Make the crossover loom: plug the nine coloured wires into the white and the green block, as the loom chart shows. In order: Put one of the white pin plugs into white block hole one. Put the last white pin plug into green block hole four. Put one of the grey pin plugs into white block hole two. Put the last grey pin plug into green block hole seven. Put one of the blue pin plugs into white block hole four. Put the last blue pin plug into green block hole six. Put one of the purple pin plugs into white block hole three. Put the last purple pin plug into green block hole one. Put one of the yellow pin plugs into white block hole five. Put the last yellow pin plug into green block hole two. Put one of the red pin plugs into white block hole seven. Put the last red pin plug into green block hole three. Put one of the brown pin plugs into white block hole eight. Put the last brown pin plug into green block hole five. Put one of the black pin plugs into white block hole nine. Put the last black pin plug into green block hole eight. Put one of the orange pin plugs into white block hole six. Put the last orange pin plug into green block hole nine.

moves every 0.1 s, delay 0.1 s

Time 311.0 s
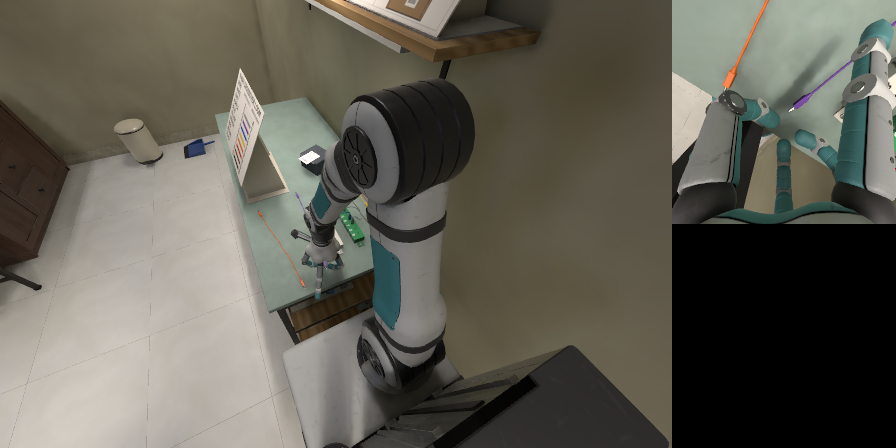C551 R490681351500600500598500518026t500479633i607465634m512517633r487517633l390465632e517534302 E475551

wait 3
R501506507500499500500
R501513513500497500500
R501518516500497500500
R500519516500497501500
R500518510
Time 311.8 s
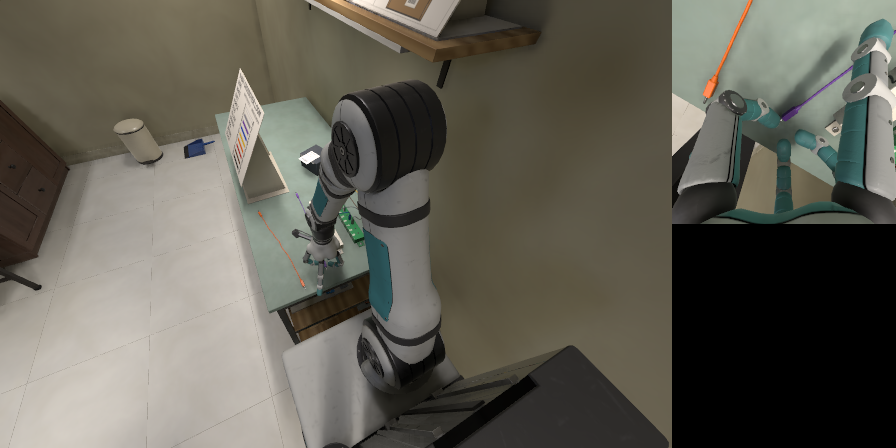C551 R490689358499600500597501522026t500479633i607465634m512517633r487517633l390465632e513538312 E475551

R501516504501499500500
R501512500
R501508499
R501504500
Ri504499497
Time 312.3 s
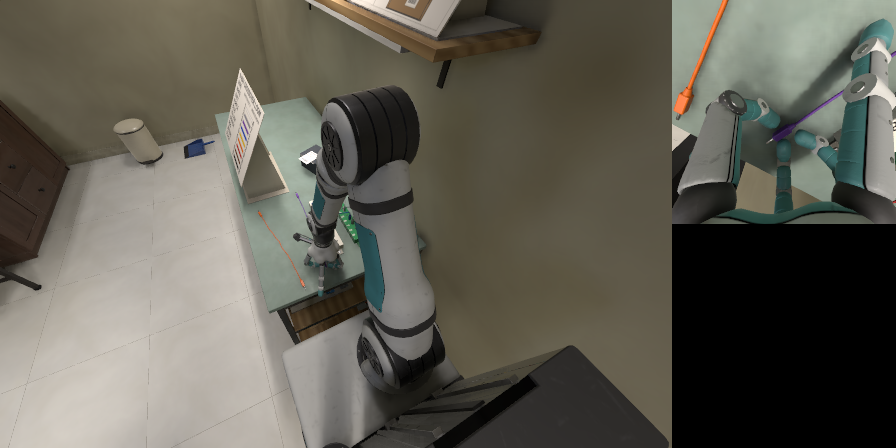C551 R490695359500600501597500523026t500479632i607465634m512517632r487517632l390465632e511542317 E475551

Rt500503500i505499495m498498500r502498500l497499497
Rt500505500m497496500r503497500
hold
Rt500504501m498496501r503497501
Rt500504501m498497501r502497501
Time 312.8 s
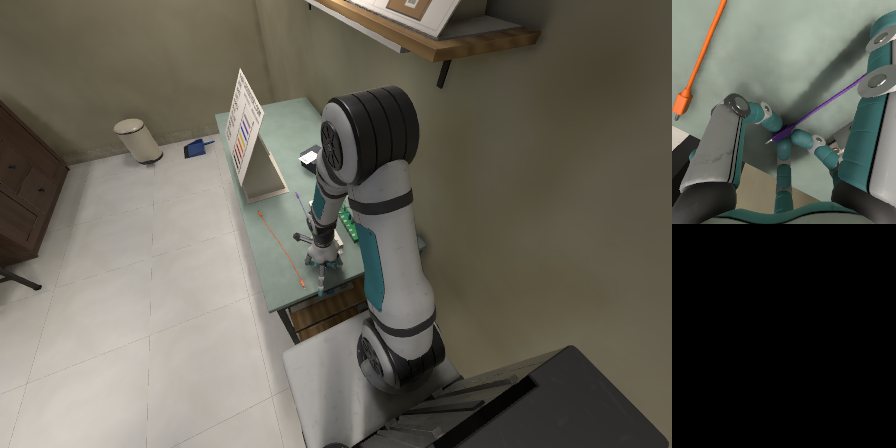C551 R490695359500600501597500523016t500484632i612464629m509513632r490513632l390465632e511542318 E475551

Rt500504501m497496501r502497501
Rt500505500m497496500r503496500
Rt500503500m497496500r503496500
Rt500501499m499499499r500499499
Rt500502497i498500502m499498497r501498497l500500499
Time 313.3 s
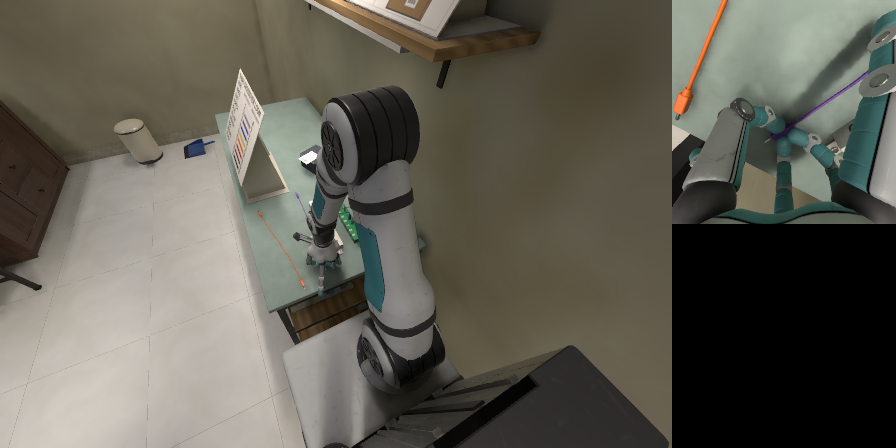C551 R490695360500600501597500523008t500488633i612464629m507510633r493510633l390465632e511541317 E475551

Ri496501503l502500502
Ri495502504r501499499l503501502
Rt500502499i495502505m499498499l502501502
hold
Ri495502504l504501503
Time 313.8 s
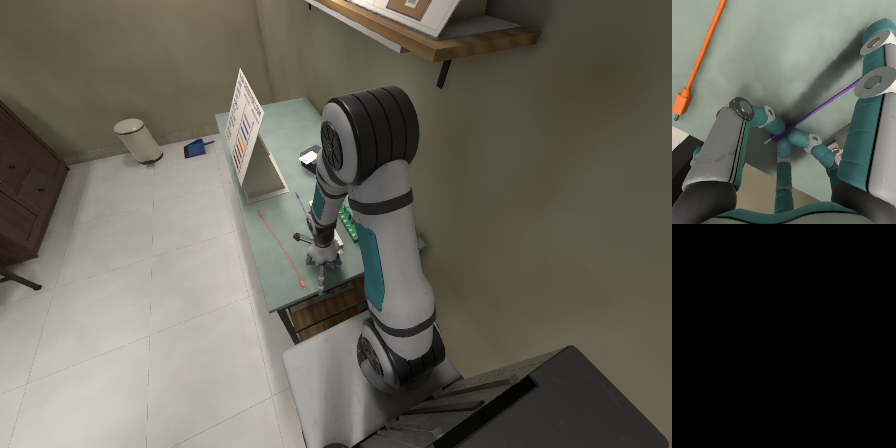C551 R490695359500600501597500523008t500488632i608465634m507510632r493511632l394466635e511542318 E475551

R501493499i494502505m498498499r501498499l502500502
R501480499t500503499i494502505l502500501
R502466499i494502504l501500501
R502456499499499500500i498501502m498497498
R501454500500492500500i499500500l499500499
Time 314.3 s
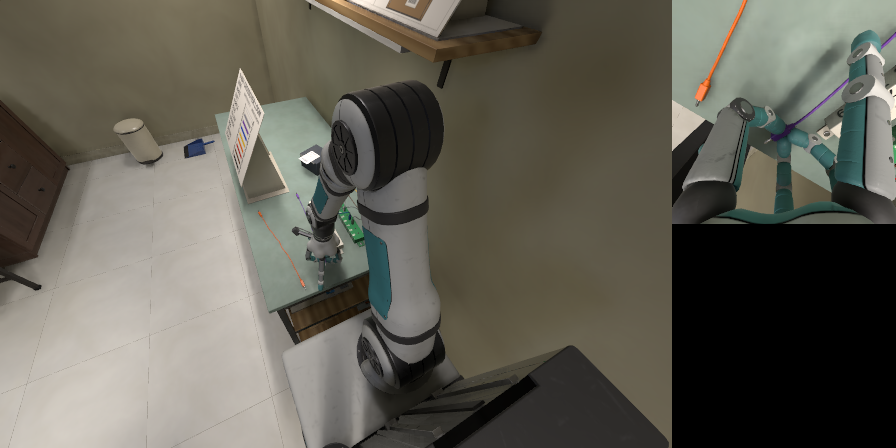C551 R490682359499600501597500524008t500489632i600468640m507510633r492511632l399467639e516536306 E475551

R500456503502481501500i498500501
R500467505503470501500
R500483506503461501500i497501502
R500495507503458502500
R500499507502459503500
